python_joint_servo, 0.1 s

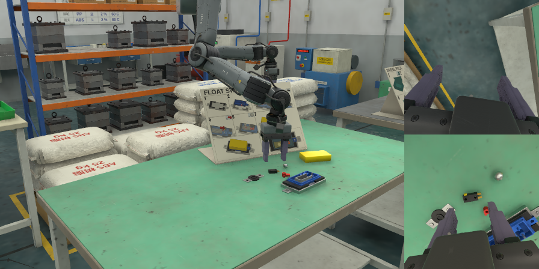R joints -14 15 52 74 -58 -67 -86, 197 -579 62, 0 0 -100, 100 0 0, 54. L joints -1 0 2 94 -1 -90 -1, 437 255 147, 5 0 -100, 0 -100 0, 94. Torso joints 666. Base. Camera -194 -1749 522, 11 95 -29, 99 -12 -1
right.servo_j([-0.238, 0.261, 0.909, 1.284, -1.010, -1.161, -1.493])
right.gripper.move(0.054)
left.servo_j([-0.018, -0.002, 0.027, 1.637, -0.010, -1.572, -0.019])
left.gripper.move(0.094)
torso.move(0.666)
base.move(0.000, 0.000, 0.000)

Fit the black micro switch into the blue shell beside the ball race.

right.servo_j([-0.254, 0.265, 0.876, 1.274, -0.973, -1.130, -1.512])
